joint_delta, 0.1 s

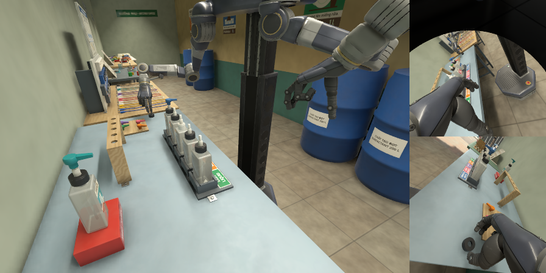R joints 96 41 -72 80 76 -92 -85, 356 -415 852, 0 0 -100, 49 87 0, 48, tips 15 15 124, 23 78 125, 6 78 125, -10 40 66, -21 39 60. L joints 106 73 -74 91 111 -115 -97, 242 449 1036, -1 0 -100, 0 100 0, 94, tips 15 8 124, 24 -101 125, 6 -101 125, -10 -40 66, -21 -39 60. Torso joints 629. Base. Camera 759 663 1222, -53 -71 -46, -79 62 -5

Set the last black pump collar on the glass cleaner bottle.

R499497499494497504495497t500503500i500499500m500499500r500500500l501500499 L500500500500500500500501t500500500i500500500m500500500r500500500l500500500 B500500500
